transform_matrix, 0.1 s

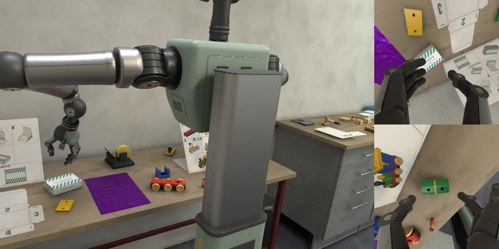R 347 -294 77, -1 0 -100, -80 -60 1, 88, tips 0 -54 145, 23 103 129, 0 52 147, -23 103 129. L 425 443 197, 38 20 -90, 34 88 34, 45, tips 0 32 144, 23 -31 146, 0 -30 146, -23 -30 146. Base. Camera -735 571 669, 82 -50 -28, -50 -86 7
right matrix: 0.598 -0.802 -0.007 0.347 -0.802 -0.598 0.000 -0.294 -0.004 0.005 -1.000 0.077; gripper: 0.088; thumb: 0.000 -0.054 0.145; index: 0.023 0.103 0.129; middle: 0.000 0.052 0.147; ring: -0.023 0.103 0.129
left matrix: -0.863 0.337 0.377 0.425 0.432 0.879 0.203 0.443 -0.263 0.338 -0.904 0.197; gripper: 0.045; thumb: 0.000 0.032 0.144; index: 0.023 -0.031 0.146; middle: 0.000 -0.030 0.146; ring: -0.023 -0.030 0.146
base: 0.000 0.000 0.000

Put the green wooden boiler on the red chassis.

right matrix: 0.597 -0.802 -0.007 0.349 -0.802 -0.597 0.000 -0.294 -0.004 0.005 -1.000 0.061; gripper: 0.086; thumb: 0.000 -0.053 0.145; index: 0.023 0.103 0.128; middle: 0.000 0.051 0.147; ring: -0.023 0.103 0.130
left matrix: -0.863 0.337 0.377 0.425 0.432 0.879 0.202 0.443 -0.263 0.337 -0.904 0.197; thumb: 0.000 0.033 0.144; middle: 0.000 -0.031 0.146
